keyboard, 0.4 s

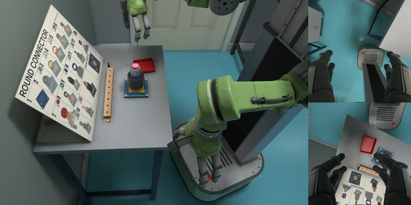R -46 578 755, 0 100 0, 46 0 -89, 70, tips 19 -43 147, 18 43 147, -18 43 147, -18 -43 147. L 131 594 256, 0 100 0, -40 0 92, 126, tips 18 74 147, 18 -74 147, -18 -74 147, -18 74 147. Base. Camera 749, 3 81 58, 100 -4 0

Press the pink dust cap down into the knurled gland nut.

R> d1 w2
